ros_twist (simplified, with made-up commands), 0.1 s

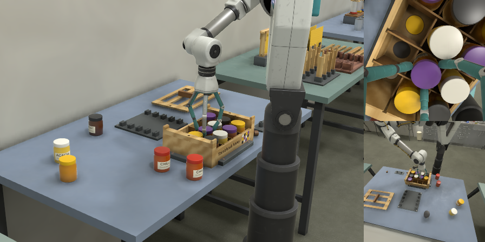R 235 -341 76, -1 0 -100, -88 47 1, 51, tips 0 -30 199, 30 17 200, -28 16 200. Base. Camera 131 1383 800, 10 -92 -37, -99 -12 3

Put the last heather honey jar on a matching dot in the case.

twist: {linear: {x: 0.051, y: 0.009, z: 0.137}, angular: {x: 0.00, y: 0.00, z: 0.00}}
gripper: {position: 0.055}
thumb: {thumb_x: 0.000, thumb_y: 0.000, thumb_z: 0.000}
index: {index_x: 0.000, index_y: 0.000, index_z: 0.000}
middle: {middle_x: 0.000, middle_y: 0.000, middle_z: 0.000}
cmd_vel: {linear: {x: 0.000, y: 0.000}, angular: {z: 0.00}}
